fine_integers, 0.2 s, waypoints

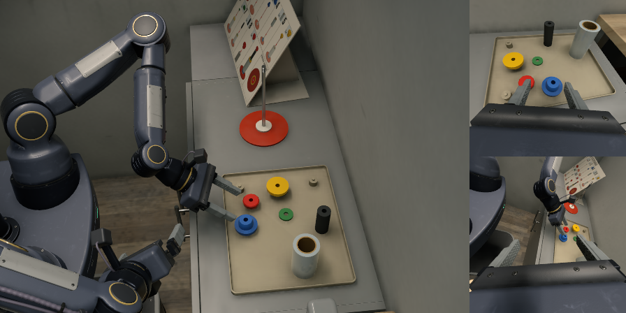R 347 -193 271, 16 81 -57, 89 13 43, 110. L 507 18 79, 77 -22 -60, -27 -96 0, 64. Base. Camera 478 -696 1074, 4 65 -76, 99 -11 -4
34700,-19280,27132,-14176,-20516,-12013,11000,50690,1757,7922,26787,-3728,13433,6430,0,0,0

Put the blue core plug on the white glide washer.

34698,-19306,27132,-14170,-20530,-12026,11000,50303,316,8149,26751,-3844,13396,6430,4,-3,-3
